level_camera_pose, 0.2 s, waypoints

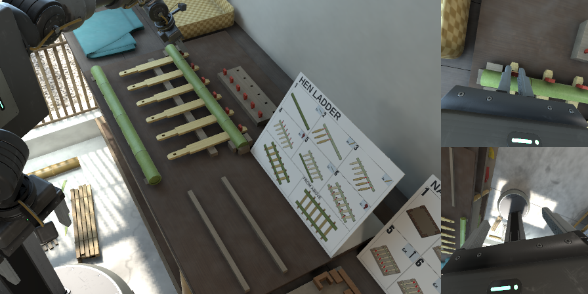R -295 669 388, 0 100 0, -48 0 -88, 110. L -139 1021 1438, 37 91 19, 46 0 -89, 15. Base. Camera 1092, 0 74 67, 100 0 0
R426667347500600500452500412110 L465755610537591519546500411015 B500500500

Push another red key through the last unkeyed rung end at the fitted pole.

L465759610537591519546500411000 B500500499
